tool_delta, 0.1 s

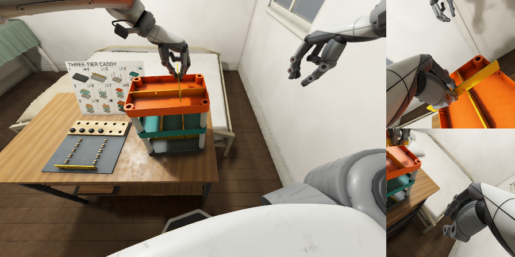R 290 207 339, -1 100 1, -28 -1 96, 19, tips 16 33 134, 26 68 135, 6 68 136, -10 43 71. L -52 261 444, 9 100 0, -99 9 -7, 0, tips 17 -42 134, 25 -57 136, 7 -57 135, -11 -38 69. Base. Head -17 52. Camera 626, 0 79 62, 100 0 0

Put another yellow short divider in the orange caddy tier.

R501500499t500501500r500500500 L499497509501499501500t504480492i498511495m499510495 B500500500
